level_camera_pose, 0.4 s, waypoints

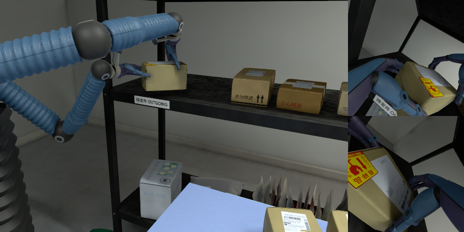R 7 244 1415, 24 96 15, -26 -8 96, 116, tips 14 -28 138, 22 112 142, 5 113 142, -11 113 137. L -131 276 1377, 93 26 25, 26 0 -97, 116, tips 14 27 139, 22 -113 141, 5 -113 141, -11 -114 136. Camera 731, 0 34 94, 100 -1 0
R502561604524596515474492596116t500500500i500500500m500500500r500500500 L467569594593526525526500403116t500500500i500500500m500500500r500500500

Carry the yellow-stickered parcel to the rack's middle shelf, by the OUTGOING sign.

R503563625523596517467492594111t503521507i500481503m501491501r502495501 L470571613591526533534500406110t504473507i500516503m501510501r501503501
